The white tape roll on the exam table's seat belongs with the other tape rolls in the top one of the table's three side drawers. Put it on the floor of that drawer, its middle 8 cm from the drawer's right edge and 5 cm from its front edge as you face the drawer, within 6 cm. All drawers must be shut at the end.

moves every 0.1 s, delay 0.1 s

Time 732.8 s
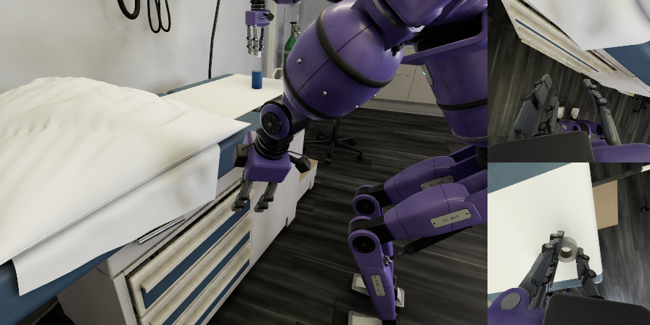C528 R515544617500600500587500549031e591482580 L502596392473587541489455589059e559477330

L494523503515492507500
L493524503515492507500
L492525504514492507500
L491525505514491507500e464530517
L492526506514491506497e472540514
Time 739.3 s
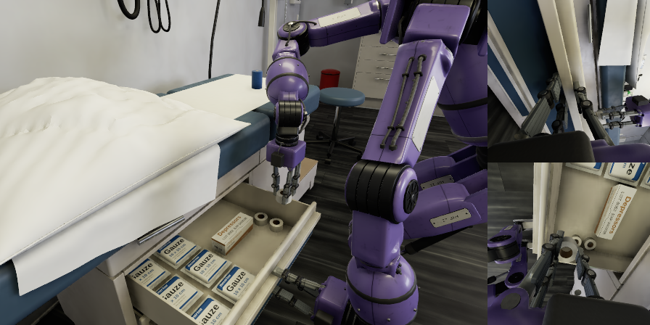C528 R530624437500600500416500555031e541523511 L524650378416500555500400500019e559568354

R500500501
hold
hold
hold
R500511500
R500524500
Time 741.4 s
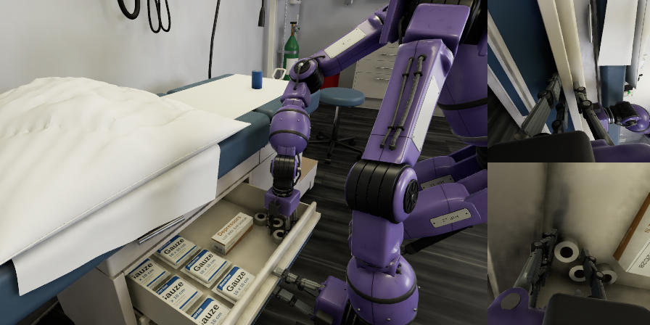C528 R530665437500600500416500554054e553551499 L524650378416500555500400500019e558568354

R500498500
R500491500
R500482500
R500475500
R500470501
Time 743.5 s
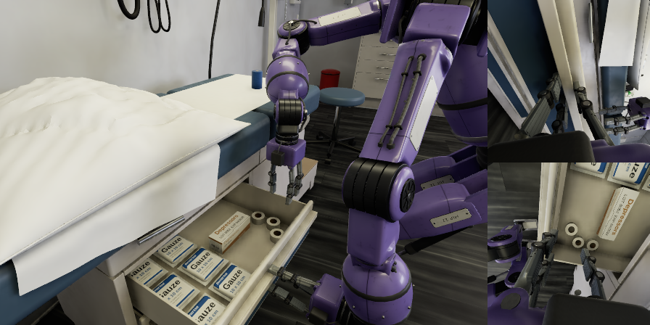C528 R530623437500600500416500554054e541522511 L520650381416500555500400500019e556567355

L463498524
L463498524
L463498524
L463498524
L464498524
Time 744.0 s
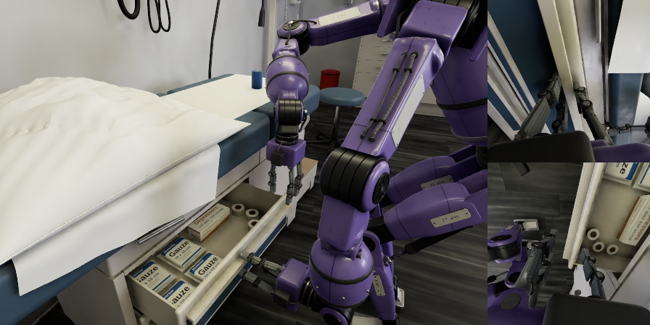C528 R530623437500600500416500554054e541522511 L499650394416500555500400500019e546566362

L464498524
L464498523
L466498522
L471498519
L478498515e490501513
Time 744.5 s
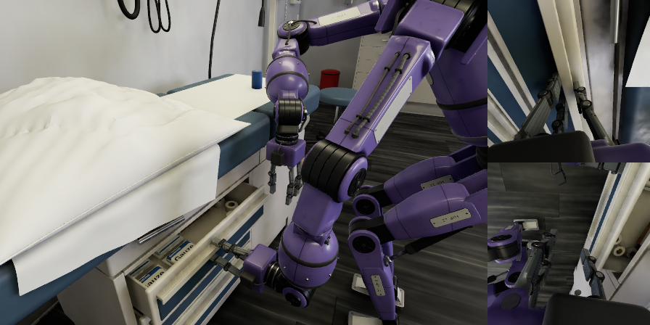C528 R530623437500600500416500554054e541522511 L481650406416500555500400500019e541566368

L484498510
L488498508
L489498507
L491498506
L494498504
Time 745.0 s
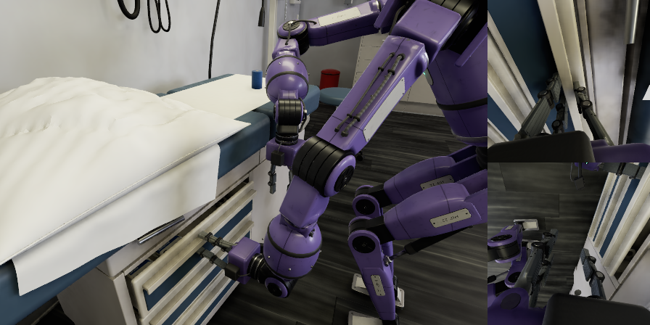C528 R530623437500600500416500554054e541522512 L472650412416500555500400500019e538567374

hold
hold
hold
L500500500
hold
hold
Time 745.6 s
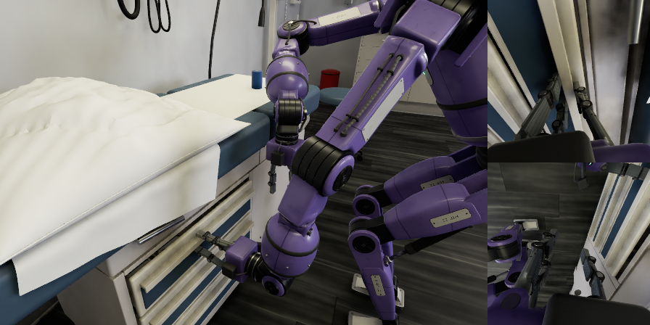C528 R530623437500600500416500554054e541522512 L471650412416500555500400500019e538567374

hold
hold
hold
hold
hold
L500500500500500500533
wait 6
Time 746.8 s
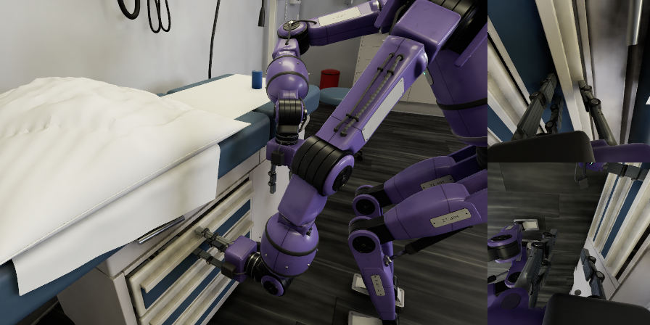C528 R530623437500600500416500554054e541522512 L470650412416499555501400500049e538567374

hold
L503500499
L509499494
L517499488
L527499482
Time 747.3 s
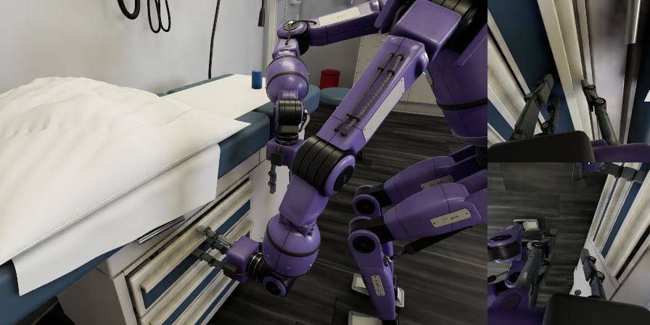C528 R530623437500600500416500554054e541523512 L474650410416500555500400500052e539566371

L533500479
L531500479
L526500483
L518500488
L512500492
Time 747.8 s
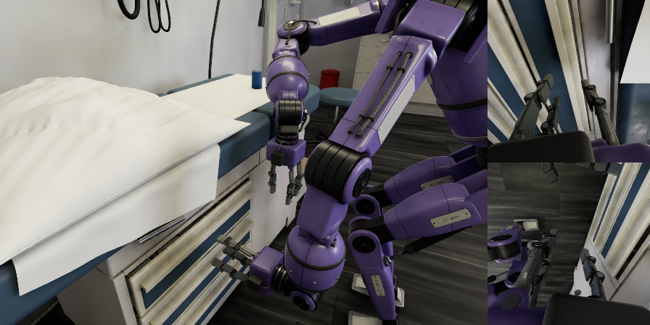C528 R530623437500600500416500554054e541523512 L488650401416500554500400500052e543565364

L506500496
L502500499
hold
hold
hold
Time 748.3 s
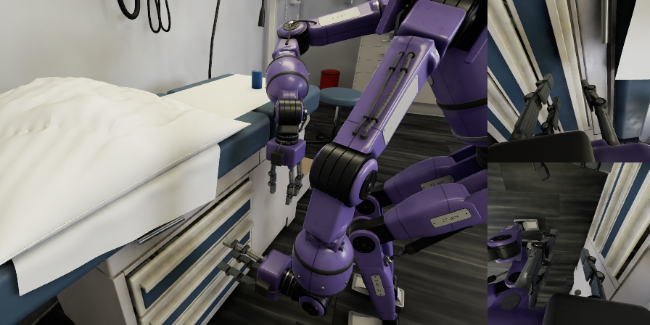C528 R530623437500600500416500554054e541522511 L492650399416500555500400500052e545565363

hold
hold
hold
hold
hold
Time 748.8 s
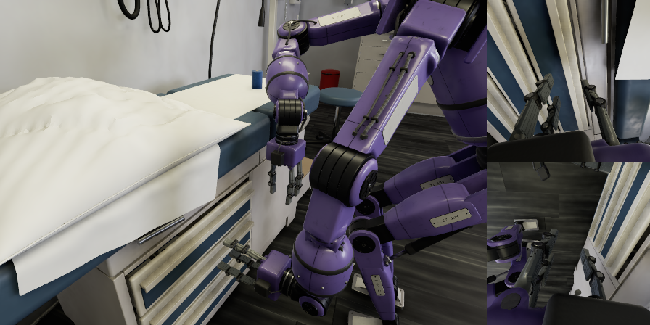C528 R530623437500600500416500554054e541522511 L492650399416500555500400500052e545565363

done
